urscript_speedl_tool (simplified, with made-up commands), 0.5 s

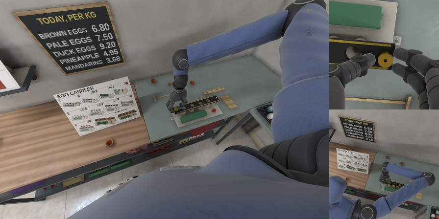R 78 689 469, 0 100 -1, -93 0 -35, 30, tips 0 -27 177, 15 26 178, -15 26 178. Base. Head -14 56. Camera 787, 0 83 55, 100 0 0

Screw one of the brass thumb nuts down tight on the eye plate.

speedl(in_tool([-0.005, 0.002, 0.001, 0.00, 0.00, -1.78]), a=5)
rq_move(204)
set_thumb([0.000, 0.000, 0.000])
set_index([0.000, 0.000, 0.000])
set_middle([0.000, 0.000, 0.000])
set_base([0.000, 0.000, 0.000])
set_head([0.00, 0.00])
